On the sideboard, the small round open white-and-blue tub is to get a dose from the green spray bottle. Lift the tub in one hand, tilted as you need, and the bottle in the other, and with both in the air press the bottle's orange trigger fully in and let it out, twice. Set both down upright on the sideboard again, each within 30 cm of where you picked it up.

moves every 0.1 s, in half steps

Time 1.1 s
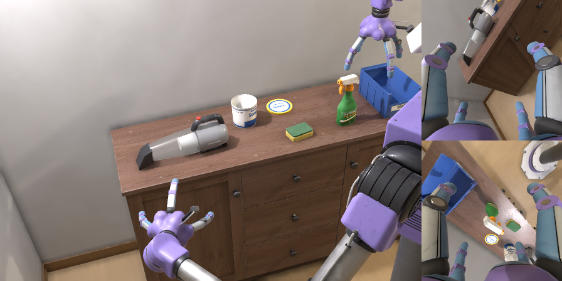C537 R636731663500600500405500470196t500390679i609500679m500609679r391500679 L451783524503542591600503495196t500610679i610500679m500390679r390500679

Rt500501500i499500500m500499500r501500500
R494502501499500506500t500512500i488500500m500488500r512500500
R482502500499500514500
R471502502499498524500t500511500i489500500m500489500r511500500
R461502503500498531500t500506499i490500499m500490499r510500499
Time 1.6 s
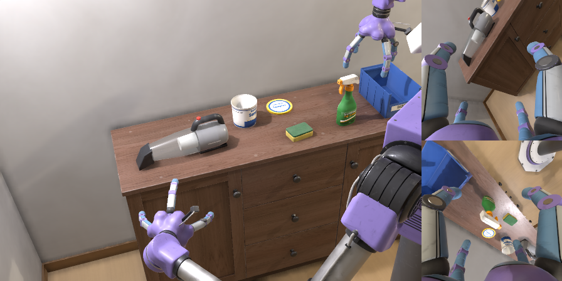C537 R631731663487599499406488469174t500403679i596500679m500596679r404500679 L451783524503542591600503495196t500610679i610500679m500390679r390500679

R453500503499500536500t500505500i489500500m500489500r511500500
R446496504501500539500t500505500i490500500m500490500r510500500
R442490503501498539500t500506500i495500500m500495500r505500500
R440486503500498541500t500508500i497500500m500497500r503500500
R438482502500500541500t500501500i494500500m500494500r506500500
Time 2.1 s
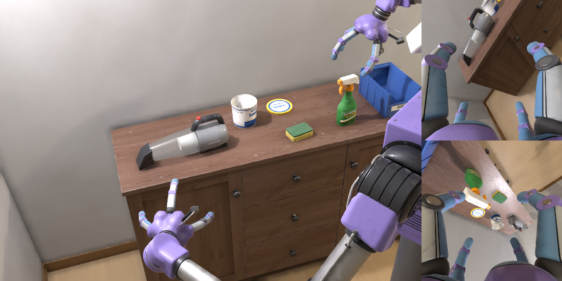C537 R617729664458591499414459468155t500412679i586500679m500586679r414500679 L451783524503542591600503495196t500610679i610500679m500390679r390500679

R438478502500500541500t500509501i479500500m500479500r521500500
R436472504503500539500t500501500i496500500m500496500r504500500
R438470504505498540500t500502500i505500500m500505500r495500500
R440472507506498540500
R441472511508496540500
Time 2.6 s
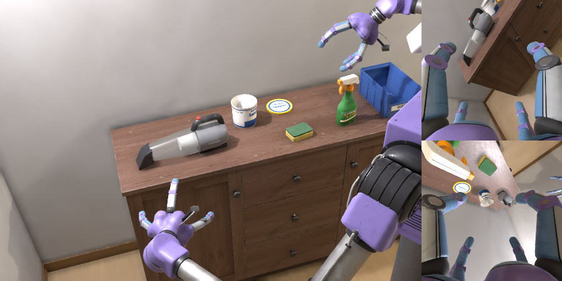C537 R598721665426567500437431465149t500415679i583500679m500583679r417500679 L451783524503542591600503495196t500610679i610500679m500390679r390500679

R446472516511498539500
R453474523515502538500
R460476525515506536500
R469480524512508533500
R471484521510508533500
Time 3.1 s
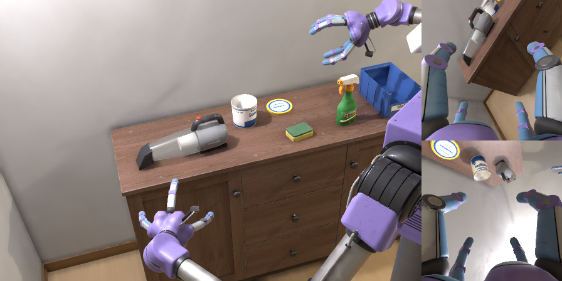C537 R587713670409540508460419457150t500415679i584500679m500584679r416500679 L451783524503542591600503495196t500610679i610500679m500390679r390500679

R473488515507510536500
R474490509505510538500
R478492510503512537500
R480494510501514537500
R481500513499518535500
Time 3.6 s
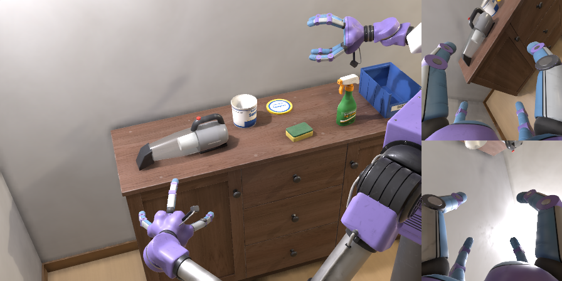C537 R580709673402508520484411458150t500415679i584500679m500584679r416500679 L451783524503542591600503495196t500610679i610500679m500390679r390500679

R484502517502522531500
R486504522505526525500
R486504522508530520500
R484506519509534516500
R482510519510536512500
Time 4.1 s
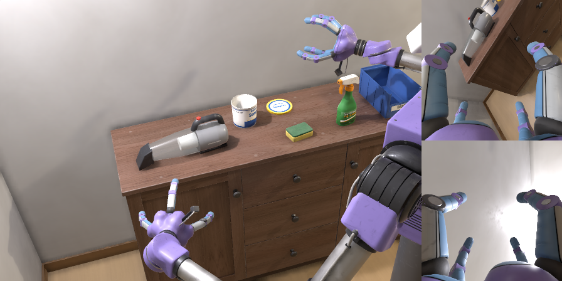C537 R577710680411487544490411455150t500415679i584500679m500584679r416500679 L451783524503542591600503495196t500610679i610500679m500390679r390500679

R480512517507538507500
R477516512504538503500
R473526501499538496500
R470534496494536491500
R467538493489530486500
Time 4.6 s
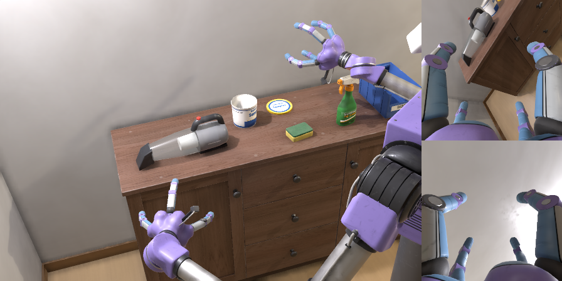C537 R571717682430490571473412461150t500415679i584500679m500584679r416500679 L451783524503542591600503495196t500610679i610500679m500390679r390500679

R465544493485526481500
R462550497482520478500
R457556500478516475500
R451560501475510473500
R444558493473504472500
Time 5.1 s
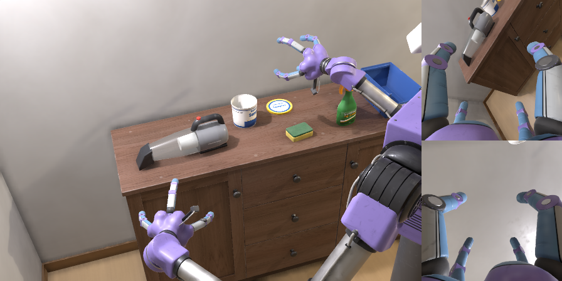C537 R559732682442518579449416482150t500415679i584500679m500584679r416500679 L451783524503542591600503495196t500610679i610500679m500390679r390500679

R437554480473498472500
R429548468475492471500
R424542463477486471500
R425542469479484471500
R430548484479484471500
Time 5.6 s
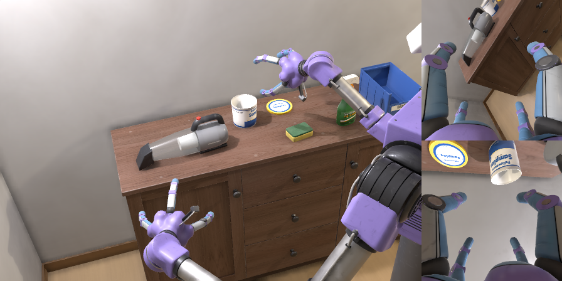C537 R540746674444549567430429492150t500415679i584500679m500584679r416500679 L451783524503542591600503495196t500610679i610500679m500390679r390500679

R435554501479486471500
R442558517477488471500
R447556522478490469500
R452552517479488470500
R456544508479488471500
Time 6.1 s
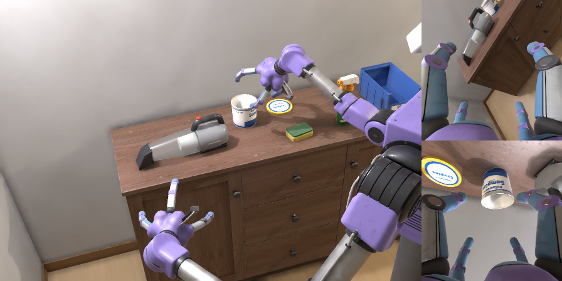C537 R526761677453572551415448495150t500415679i584500679m500584679r416500679 L451783524503542591600503495196t500610679i610500679m500390679r390500679

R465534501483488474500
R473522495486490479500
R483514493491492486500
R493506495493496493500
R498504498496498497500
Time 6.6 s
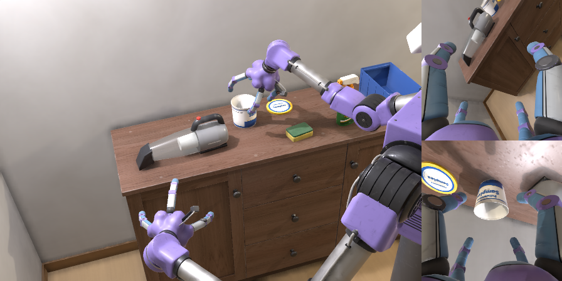C537 R520767675462585537408462493150t500415679i584500679m500584679r416500679 L451783524503542591600503495196t500610679i610500679m500390679r390500679

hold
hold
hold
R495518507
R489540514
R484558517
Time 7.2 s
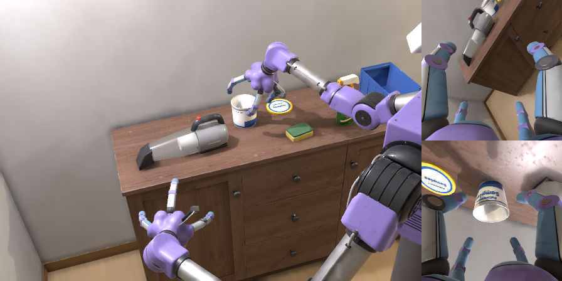C537 R519772677463585537408463492150t500415679i584500679m500584679r416500679 L451783524503542591600503495196t500610679i610500679m500390679r390500679

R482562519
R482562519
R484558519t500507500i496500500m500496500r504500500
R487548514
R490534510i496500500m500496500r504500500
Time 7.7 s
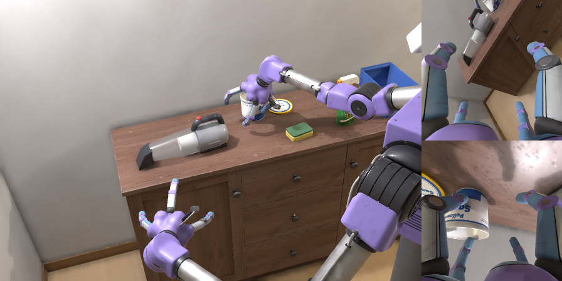C537 R515787681463585537408463492143t500420679i582500679m500582679r418500679 L451783524503542591600503495196t500610679i610500679m500390679r390500679

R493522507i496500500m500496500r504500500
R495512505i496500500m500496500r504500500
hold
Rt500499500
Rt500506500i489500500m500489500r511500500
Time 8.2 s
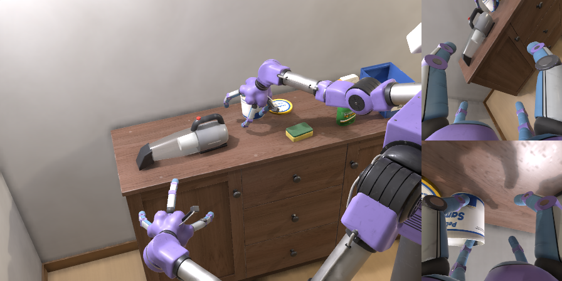C537 R514790682462585537408462492137t500422679i578500679m500578679r422500679 L451783524503542591600503495196t500610679i610500679m500390679r390500679

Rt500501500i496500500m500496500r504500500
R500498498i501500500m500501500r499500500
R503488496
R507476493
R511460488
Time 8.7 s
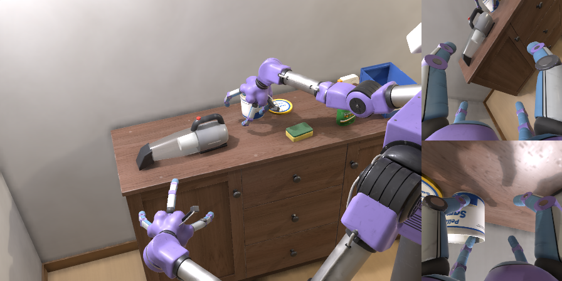C537 R514789682462585537408462492133t500423679i576500679m500576679r424500679 L451783524503542591600503495196t500610679i610500679m500390679r390500679

R515452487t500494500i507500500m500507500r493500500
R520444490t500492500i508500500m500508500r492500500
R527444497502502500500
R537450511504506503500
R544458527505508505500
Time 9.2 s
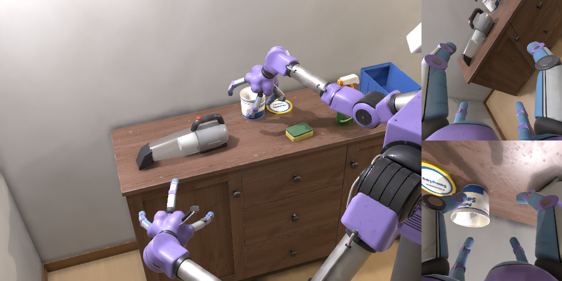C537 R521774680462584540408461494149t500415679i584500679m500584679r416500679 L451783524503542591600503495196t500610679i610500679m500390679r390500679

R546468537505508505500
R543478539505508505500
R530484532505506505500
R520492520504504503500
R511496508
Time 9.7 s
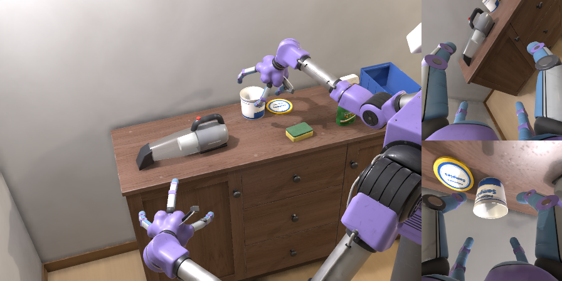C537 R530768689461580546410457497150t500415679i584500679m500584679r416500679 L451783524503542591600503495196t500610679i610500679m500390679r390500679

hold
hold
hold
R493520507
R487540514
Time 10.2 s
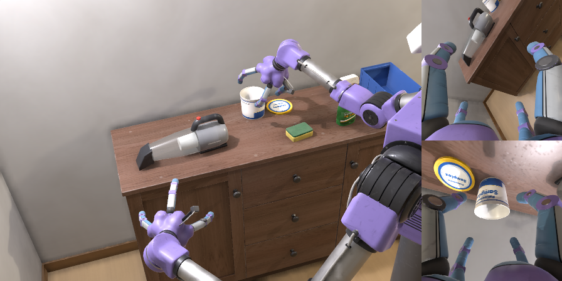C537 R530771690461580546409458498150t500415679i584500679m500584679r416500679 L451783524503542591600503495196t500610679i610500679m500390679r390500679

R482554519
R480560520
R479562522
R482558521t500503500
R485544515t500507500i495500500m500495500r505500500
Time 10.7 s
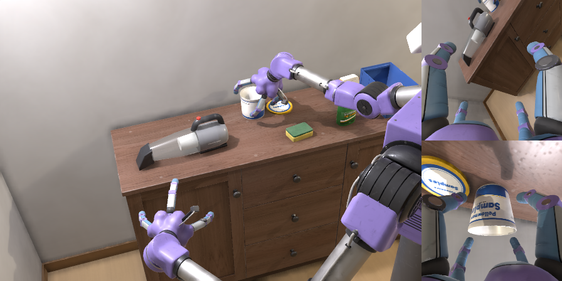C537 R525786696461580545409458498148t500416679i584500679m500584679r416500679 L451783524503542591600503495196t500610679i610500679m500390679r390500679

R488532510t500503500i498500500m500498500r502500500
R493520507t500504500i494500500m500494500r506500500
R497512506t500497500i500500499m500500499r500500499
Rt500502500i494500500m500494500r506500500
Rt500498500i502500500m500502500r498500500
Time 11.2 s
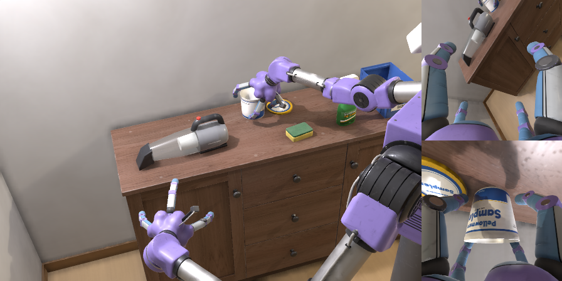C537 R524790697461580546409458498141t500419679i580500679m500580679r420500679 L451783524503542591600503495196t500610679i610500679m500390679r390500679

hold
hold
Rt500512500i488500500m500488500r512500500
Ri488500500m500488500r512500500
Ri489500500m500489500r511500500
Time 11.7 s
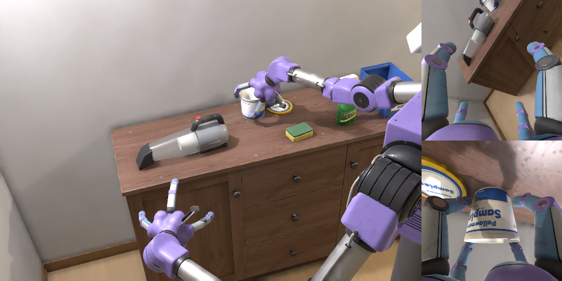C537 R524790697461580546409458498122t500429679i571500679m500571679r429500679 L451783524503542591600503495196t500610679i610500679m500390679r390500679

Rt500509500i488500500m500488500r512500500
Rt500511500i488500500m500488500r512500500
Rt500511500i488500500m500488500r512500500
Rt500502499i497500499m500497499r503500499
Rt500505498i492500498m500491498r508500498
Rt500509498i486499497m500485497r514500497
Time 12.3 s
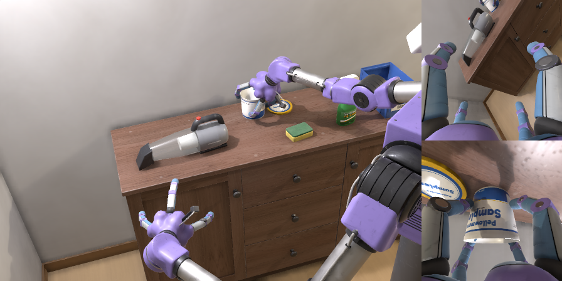C537 R524790697461580546409458498113t500434679i565500679m500566679r435500679 L451783524503542591600503495196t500610679i610500679m500390679r390500679

Rt500510498
hold
Ri486500498
Rm499486498
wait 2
R500486500 L507490516504502499500t500488500i488500500m500512500r512500500
R498470500 L514478533509504496500
R498452498500500502500 L519468549514508492500t500489500i489500500m500511500r511500500
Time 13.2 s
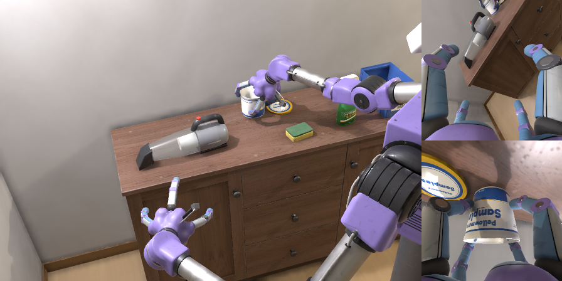C537 R524787697461580546409458498111t500434679i565500679m500565679r435500679 L453780528505539592600502494181t500600679i600500679m500400679r400500679

R497440493497500504500 L521462557516508491500t500493500i489500500m500511500r511500500
R494432480493498505500 L524458564518508491500t500495500i489500500m500511500r511500500
R488426467488496510500 L528458567518510491500t500495500i489500500m500511500r511500500
R480430447481494515500 L528458567518510491500t500494500i489500500m500511500r511500500
R476436434476492518500 L526456566518510491500t500493500i489500500m500511500r511500500
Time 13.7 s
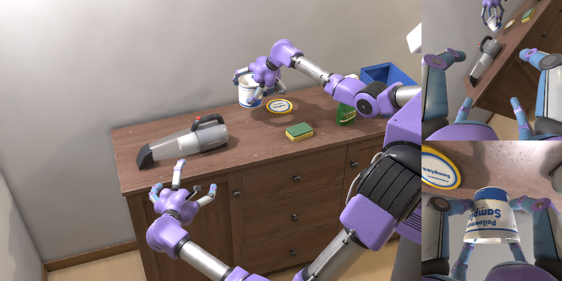C537 R522771692456580540412452499111t500434679i565500679m500565679r435500679 L459770543515525596599496486159t500592679i587500679m500413679r413500679

R472438425471492521500 L526456566520510492500t500492500i489500500m500511500r511500500
R471440421470492521500i486498498r513501498 L526458566520510492500t500492500i490500500m500510500r510500500
R469440421469492522500 L527458569518508491500t500491500i495500500m500505500r505500500
R469440419469490523500 L527456569518508489500t500491500i497500500m500503500r503500500
R471442419469490523500 L528458567518510489500t500496500
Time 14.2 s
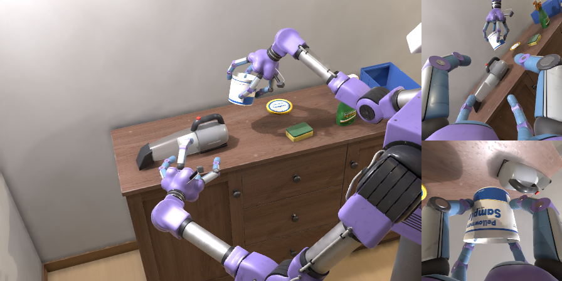C537 R513753668437576515424436509111t500434679i565500679m500565679r435500679 L467756563525504597596490475132t500578679i574500679m500426679r426500679

R469440419469490522500 L526458566518510491500t500497500i489500499m500511499r511500499
R469440419469490523500 L526456566518510491500t500498500i499500500m500501500r501500500
R469440419469490522500 L528456567518508491500t500493499i492500499m500508499r508500499
R469442419469490522500 L527458569518508491500t500497499i505500500m500495500r495500500
R469442419469490524500 L525458568518508491500t500499500
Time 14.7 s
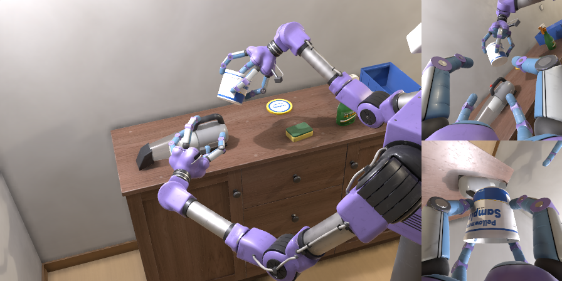C537 R504736645423563491437426523111t500434679i565500679m500565679r435500679 L475744581533485593593488465119t500571679i567500678m500433678r433500678

R469442421469492524500 L525456568518510491500
R470444423471492523500 L528458567518510491500m500498500r498500500
R473452430474492519500 L525462560516508491500
R479460443479492516500 L521468551514506492500
R483470460485494513500 L513476535509504496500
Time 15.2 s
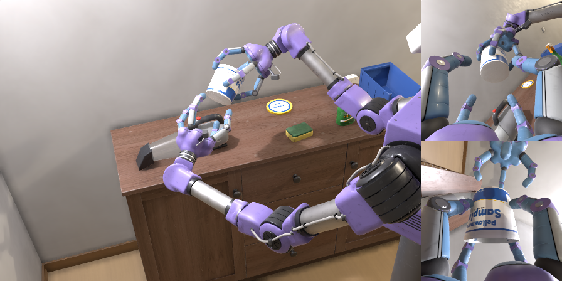C537 R497722626414544474449422537111t500434679i565500679m500565679r435500679 L481733597539467586588487455125t500573679i572500679m500428679r428500679

R490482476490496508500 L508486522507502497500
R496492487 L504494511
hold
hold
hold
hold
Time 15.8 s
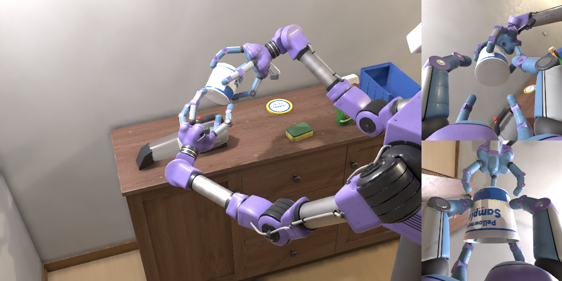C537 R496719622413539470451422540111t500434679i565500679m500565679r435500679 L483731601539464585588487454125t500573679i572500679m500428679r428500679

hold
L508494512
L517486526498498500500
R500500500 L525480538
L529478540500496498500
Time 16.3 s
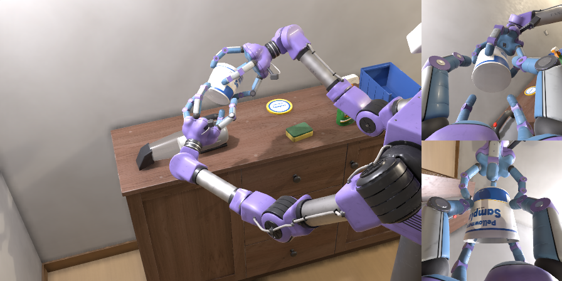C537 R496719622413539470451422540111t500434679i565500679m500565679r435500679 L486728606538465585588487455125t500573679i572500679m500428679r428500679

L526478542
L523482539
L516482532
L513488525498500500500t500494500i494500500m500506500r506500500
L509492516t500488500i488500500m500512500r512500500
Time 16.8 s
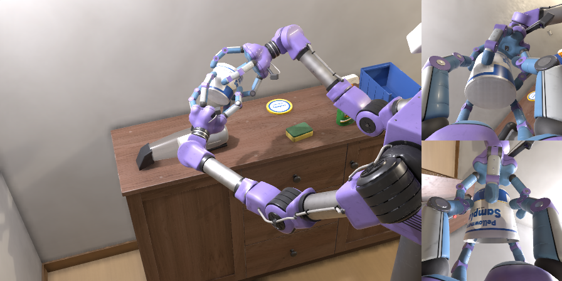C537 R496719622413539470451422540111t500434679i565500679m500565679r435500679 L491723615537465586589486456120t500570679i570500679m500430679r430500679

L504496509t500488500i488500500m500512500r512500500
Lt500488500i488500500m500512500r512500500
Lt500493500i493500500m500506500r506500500
Lt500497499i496500499m500504499
Lt500494498i491500498m500508498r507500498
Lt500491497i487501497m500512497r511500497
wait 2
Rt500507500i494499499m499489499r505502500 Lr509500498
Rt500496503i508499502m499503503r489502503
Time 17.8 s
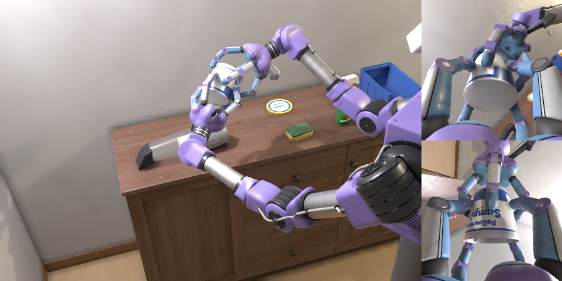C537 R496719622413539470451422540112t500434679i565500679m500565679r435500679 L492723616537465586589486456098t500559678i559500678m500442678r443500678

Rt500478504i544500500m499518504r449501497
Rt500461500i566500488m500538501r431500486
Rt500464497i564501481m500540497r434499477
Rt500478496i538501483r461499479
Rt500491498i518500488m500513497
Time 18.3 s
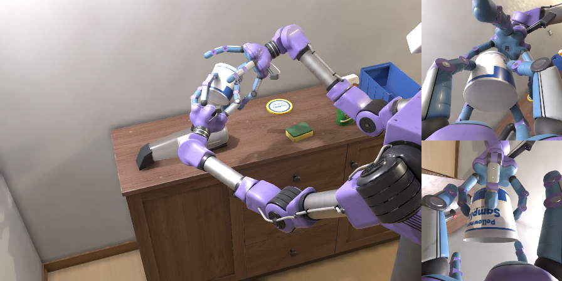C537 R496719622413539470451422540192t500394679i635500666m500605680r361500663 L492723616537465586589486456098t500559678i559500678m500442678r443500678

Ri510500492r493500495
Rt500499500i507500494
hold
R509494506t500506500m500495500
R527484518
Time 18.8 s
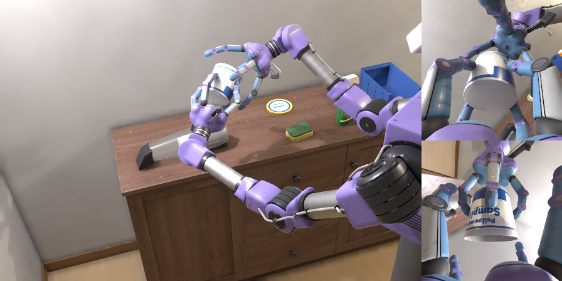C537 R497718623413539471451422540194t500394679i646500658m500607679r354500657 L492723616537465586589486456098t500559678i559500678m500442678r443500678

R550476528498500500500m500495500
R566472535498502498500t500504501i499500501m500493502r502500501
R578474540498504491500t500502500i501500500m500496500r501500500
R586480541496508487500t500509500m500489500r500500499
R592490540495512483500t500509499m500491499r498500499
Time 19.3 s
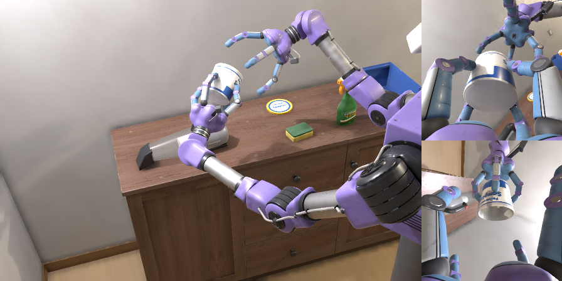C537 R515712632414543473449426544180t500400679i647500657m500599680r356500658 L492723616537465586589486456098t500559678i559500678m500442678r443500678

R597498537494514476500t500509499m500490499
R597502535493516474500t500506500m500490500
R597506535491516472500t500505500m500489500
R599510538491516472500t500506500m500488500
R597510537493516472500t500507500m500489500
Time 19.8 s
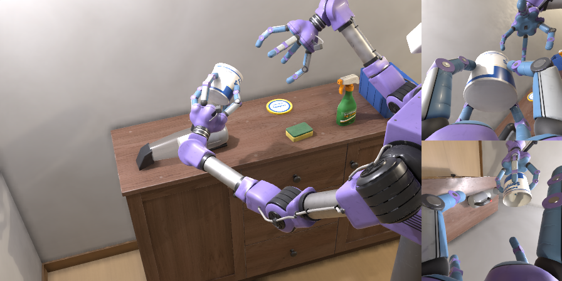C537 R544714643424563483441444558148t500413679i645500659m500580679r354500658 L492723616537465586589486456098t500559678i559500678m500442678r443500678

R597512537493516472500t500508500m500488500
R597516537493518472500t500508500m500488500
R597520537491518472500t500508500m500488500 Li488502497m501511498r509501498
R595522535491516472500t500508500m500488500
R595524537493516472500t500508500m500488500
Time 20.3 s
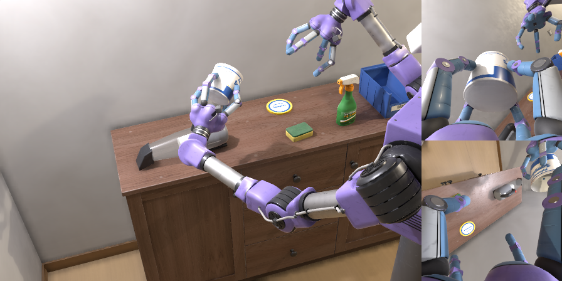C537 R570719653439579490440463571119t500425679i645500659m500563679r355500658 L492723616537465586589486456098t500559678i559500678m500442678r443500678

R595526537493516472500t500508500m500488500
R595530537493516474500t500511500m500488500
R593532536493516474500t500512500m500488500
R591534536493516474500t500512500m500495500
R591536534493518472500t500512500m500494500
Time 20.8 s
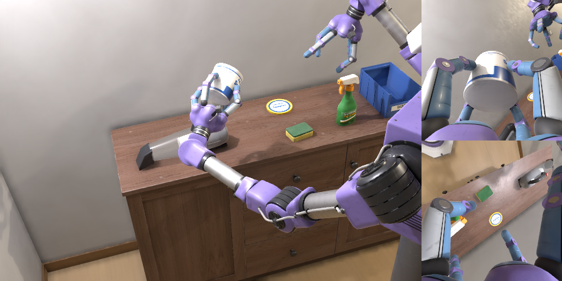C537 R596728663458590493446481582087t500442679i645500659m500548679r355500658 L492723616537465586589486456098t500559678i559500678m500442678r443500678

R591538534493518472500t500512500
R591540536493516474500t500512500
R583538533492514476500t500508498i499500500m500486496r501500501
R574534529494514478500t500504500i501500498m500499500r499500499
R557526521495512483500i503500497
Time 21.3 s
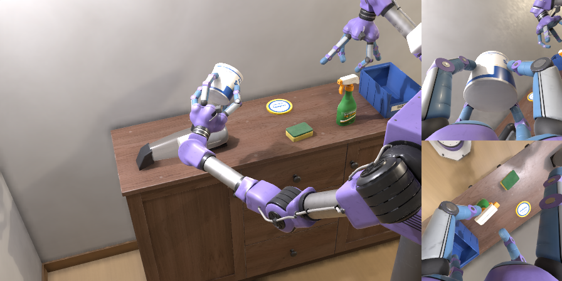C537 R619738672477597492456497590065t500455678i641500662m500540678r355500658 L492723616537465586589486456098t500559678i559500678m500442678r443500678

R540518514498508487500i505500496r499500499
R523512509500504492500
Ri504500496
Rr498500498
Ri501500499
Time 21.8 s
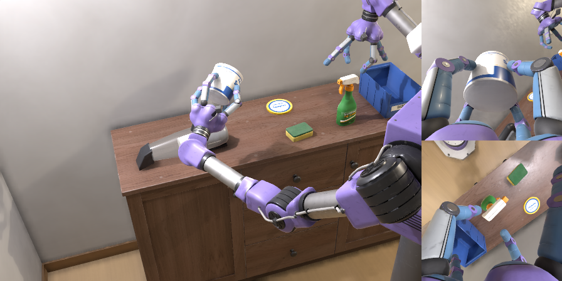C537 R623740673481598491458500591070t500455679i646500658m500544679r356500659 L492723616537465586589486456098t500559678i559500678m500442678r443500678

hold
R496510499
R493526497500498500500
R491542496
R489550496500498500500
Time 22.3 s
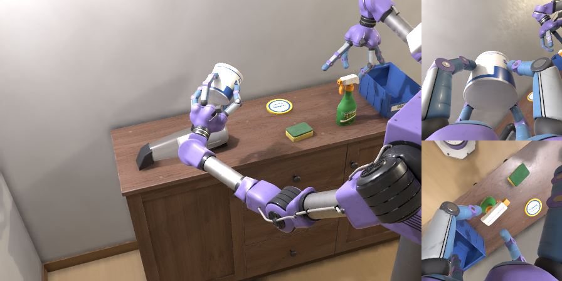C537 R622745673481598491457500590070t500455679i646500657m500544679r356500659 L492723616537465586589486456098t500559678i559500678m500442678r443500678

R489546496
R491538496
R494526497
R496516497
R498506500 Li487501498m501510498r509502499
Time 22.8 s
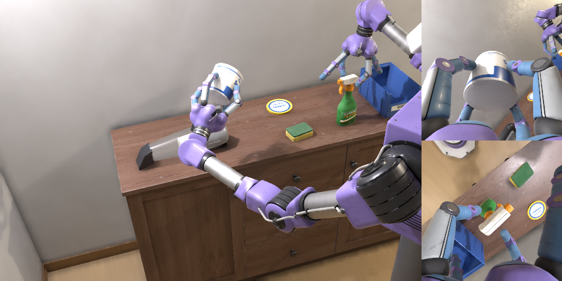C537 R620754672481598491457500590070t500455679i646500657m500544679r356500659 L492723616537465586589486456098t500559678i559500678m500442678r443500678

R500502500
hold
hold
Rt500512500m500488500r498500498
hold
